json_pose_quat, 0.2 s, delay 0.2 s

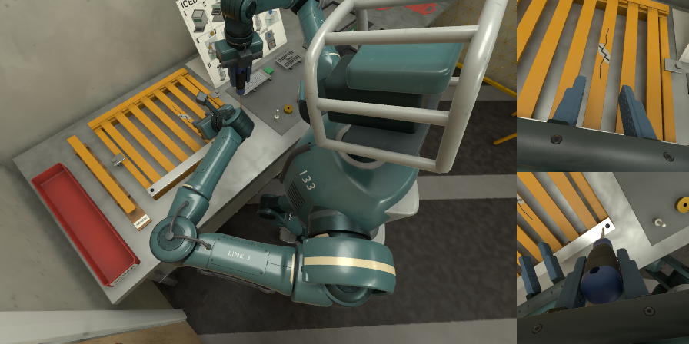R 303 -274 220, 1 -3 -100, -85 -52 1, 33. L 411 -197 115, 62 -48 -62, -62 -78 -1, 39. Base. Camera 213 295 743, 1 -47 -88, -99 -11 4
{"right": {"position": [0.303, -0.274, 0.220], "rotation": [0.009, 0.872, -0.489, 0.010], "gripper": 0.033}, "left": {"position": [0.411, -0.197, 0.115], "rotation": [0.140, 0.849, -0.297, 0.414], "gripper": 0.039}, "base": [0.000, 0.000, 0.000]}

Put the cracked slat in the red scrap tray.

{"right": {"position": [0.294, -0.275, 0.204], "rotation": [0.009, 0.873, -0.488, 0.010], "gripper": 0.000}, "left": {"position": [0.411, -0.196, 0.115]}}
